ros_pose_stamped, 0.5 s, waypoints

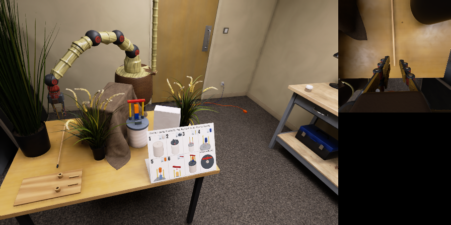R 723 -318 113, 0 0 -100, 47 -88 0, 28. Base. Camera 1749 576 943, -84 -9 -54, -16 98 7
pose: {position: {x: 0.7230, y: -0.3176, z: 0.1135}, orientation: {x: 0.970, y: 0.242, z: 0.001, w: 0.001}}
gripper: {position: 0.0276}
base: {forward: 0.0000, left: 0.0000, turn_left: 0.000}

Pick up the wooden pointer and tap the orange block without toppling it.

pose: {position: {x: 0.7194, y: -0.3158, z: 0.0177}, orientation: {x: 0.970, y: 0.242, z: 0.001, w: 0.001}}
base: {forward: 0.0000, left: 0.0001, turn_left: 0.000}
